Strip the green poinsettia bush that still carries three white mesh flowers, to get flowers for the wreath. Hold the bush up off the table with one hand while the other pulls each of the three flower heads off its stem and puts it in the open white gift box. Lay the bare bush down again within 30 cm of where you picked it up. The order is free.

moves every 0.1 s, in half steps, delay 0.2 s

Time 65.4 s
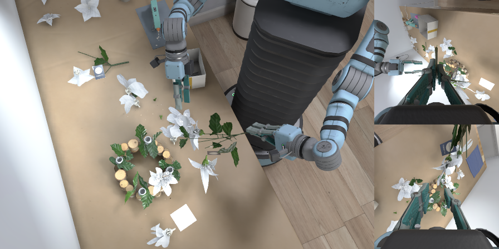C567 R494735371507584446471450418024e503714454 L549728345438558552522577440003e613700368

R504534476
R504532481
R502518490
hold
R500500500
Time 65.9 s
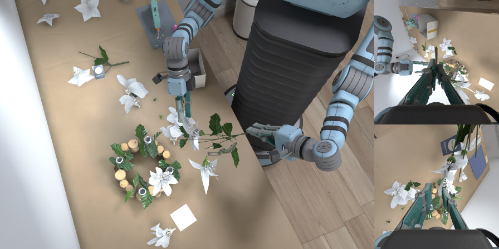C567 R495744365507584447471451418023e509717449 L550728345438558552522577440003e614700368

hold
R500500500500500500477
R500498500
R498496499
hold
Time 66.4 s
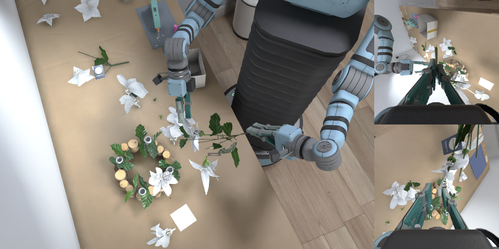C567 R495744365507584446471450418018e510718448 L550728345438558552522577440003e614700368

hold
hold
hold
hold
R495500504
R488502506
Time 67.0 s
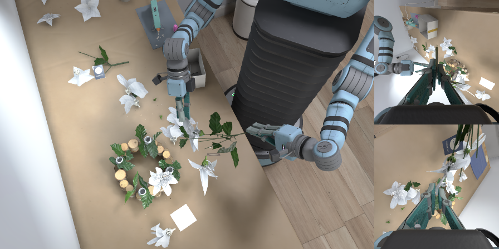C567 R495743365507584447470451418005e509718448 L549728345437558552521577440002e614700368

R486502510
R483502515
R479500530503498502500
R479498548508496506500
R484500572516490509500
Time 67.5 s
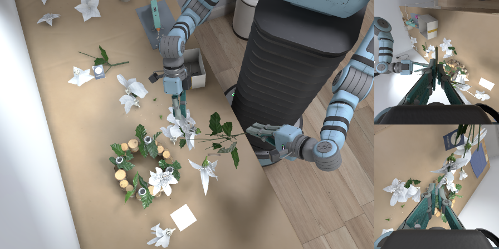C567 R491744367507584446471450418005e507716451 L550728345438558552521577440002e614700368

R495506591524484512500
R501510603530482513500
R504512607533480516500
R504512607534480514500
R502512609534480514500
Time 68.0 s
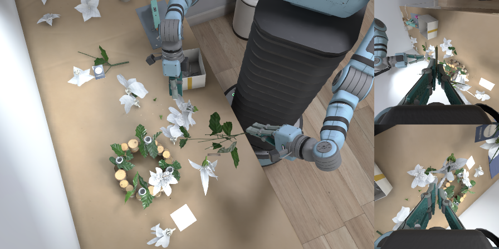C567 R488745389502593462485463408005e499711465 L549728345438558553521577440002e614700368

R502512606534480514500
R502512609533480516500
R502510609533482516500
R502510609534482514500
R504510610534480514500
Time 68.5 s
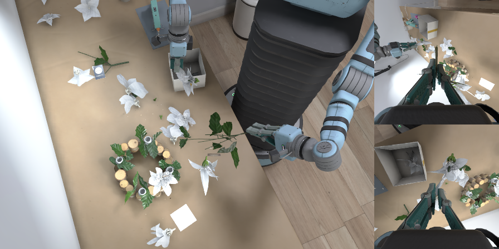C567 R489748420490599491508492401005e492696485 L549728345438558553521577440002e614700368

R503508602533480513500
R503502563521488508500
R501500527
hold
hold
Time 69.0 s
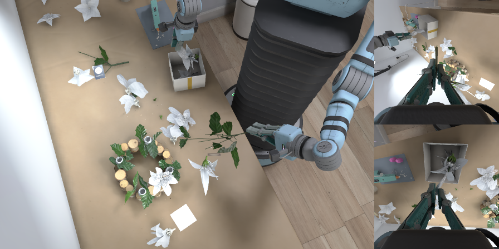C567 R490749439481598509521513403005e488684492 L550728345438558553521577440002e614700368

R492510512
R484524523
R484532523
R490536515
R495548507499500502500
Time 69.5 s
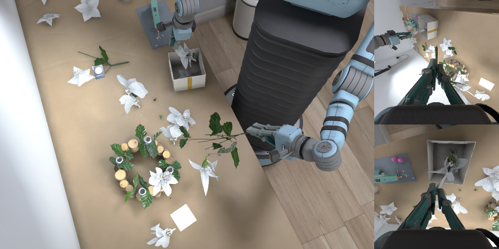C567 R487753443481598510521514403005e486679493 L550728345438558553521577440002e614700368

R500558500
R503562499
R506560499499500502500
R506550499
R503540499499500502518
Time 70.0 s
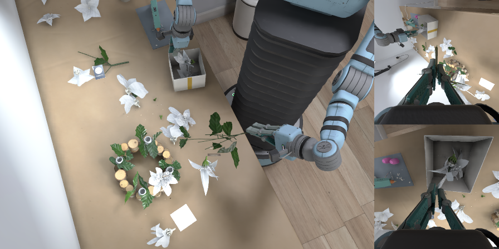C567 R486768444481598510520514403005e498695497 L550728345438558552522577440002e614700368

R501524498
R501508498
hold
hold
hold
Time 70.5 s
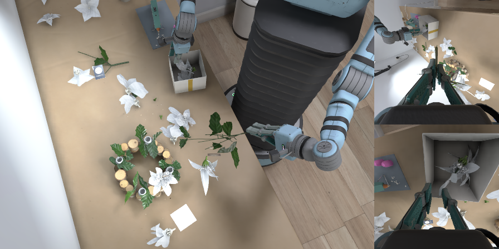C567 R487775444481598510520514403024e507704496 L550728345438558552522577440002e614700368

R499466497498502499500 L506518512497504508500
R499436494498506499506 L513536524493508514500
R500442486497516498500 L516544530490508518500
R500468476495526494500 L517542531490508518500
R501486467491532492500 L518542534490508518500
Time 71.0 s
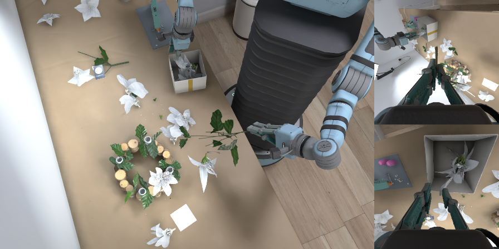C567 R487766443481598509517512402029e501698497 L551733348436556553514576437002e615703370

R500494461488534492500 L518538534491508516500
R504496456487536491500 L520538538490508518500
R505496455488538489500 L521536539490508518500
R506494453489536488500 L523536540490508518500
R507492451489534488500 L523532540490508518500
